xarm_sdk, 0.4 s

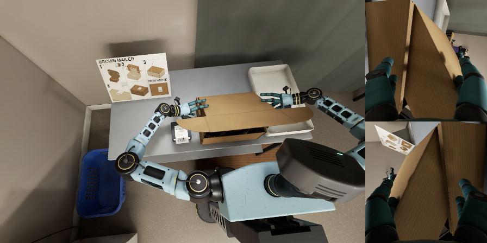R 468 -205 198, 15 87 -46, -17 -44 -88, 112, tips 19 -66 131, 19 66 131, -19 66 131, -19 -67 131. L 469 163 199, 14 -87 -46, 17 -44 88, 112, tips 19 66 131, 19 -66 132, -19 -65 131, -19 67 131. Base. Camera 72 272 1060, 37 -1 -93, -10 -99 -3
right.set_servo_cartesian([467.6, -204.8, 197.9, -117.7, 4.9, -12.6])
right.set_gripper_position(850)
right.move_thumb(18.6, -66.0, 131.1)
right.move_index(18.6, 65.8, 130.7)
right.move_middle(-18.6, 66.4, 131.0)
right.move_ring(-18.6, -67.2, 130.6)
left.set_servo_cartesian([469.1, 163.5, 198.5, 117.8, 4.9, 11.9])
left.set_gripper_position(850)
left.move_thumb(18.5, 66.4, 131.5)
left.move_index(18.6, -66.0, 131.6)
left.move_middle(-18.6, -65.3, 131.4)
left.move_ring(-18.6, 66.8, 130.6)
base.move(0.0, 0.0, 0.0)

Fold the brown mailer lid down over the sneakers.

right.set_servo_cartesian([441.4, -220.0, 243.7, -121.9, 2.4, -3.5])
right.move_thumb(18.6, -65.8, 131.2)
right.move_index(18.6, 66.7, 130.6)
right.move_middle(-18.6, 66.1, 131.1)
right.move_ring(-18.6, -65.7, 131.2)
left.set_servo_cartesian([442.7, 179.2, 244.0, 121.9, 2.4, 3.1])
left.move_thumb(18.5, 66.3, 131.3)
left.move_index(18.6, -66.5, 131.2)
left.move_middle(-18.6, -66.0, 131.4)
left.move_ring(-18.6, 65.9, 131.0)
base.move(0.0, -0.1, 0.0)
